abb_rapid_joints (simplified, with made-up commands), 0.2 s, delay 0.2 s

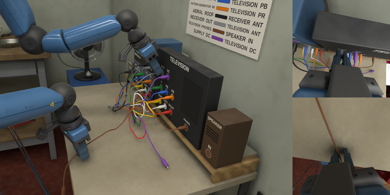R joints -34 -19 101 -3 -71 16, 311 -72 796, 20 7 -98, 32 -95 0, 18. L joints -18 17 93 -10 -78 16, 630 71 1005, 56 -1 -83, -3 -100 0, 12. Torso joints 785. Base. Camera 236 -730 1308, 36 83 -43, 92 -38 5
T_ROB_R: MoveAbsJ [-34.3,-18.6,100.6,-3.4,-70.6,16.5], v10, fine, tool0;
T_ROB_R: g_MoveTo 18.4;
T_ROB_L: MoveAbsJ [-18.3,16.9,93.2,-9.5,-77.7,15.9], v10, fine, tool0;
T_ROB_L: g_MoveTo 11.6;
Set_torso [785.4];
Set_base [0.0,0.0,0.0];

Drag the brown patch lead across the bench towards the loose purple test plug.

T_ROB_R: MoveAbsJ [-34.2,-18.5,100.6,-3.3,-70.6,16.3], v20, fine, tool0;
T_ROB_R: g_MoveTo 0.0;
T_ROB_L: MoveAbsJ [-18.5,16.1,94.2,-10.1,-76.4,16.1], v20, fine, tool0;
T_ROB_L: g_MoveTo 0.0;
Set_base [0.8,0.0,0.0];
